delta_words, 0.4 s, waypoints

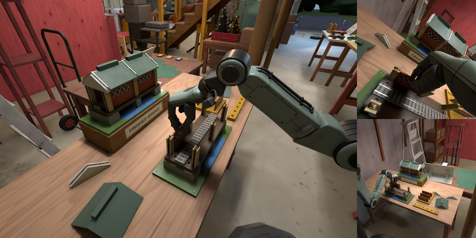R 14 361 453, -4 100 2, -84 -4 54, 3, tips 20 44 149, 31 66 150, 8 67 150, -14 52 67. Base. Camera 508, 1 59 81, 100 -2 0

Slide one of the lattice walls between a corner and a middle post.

R right 1 up 15 away 1 open 9t500497500i500504500m500504500r500499503 B500500500
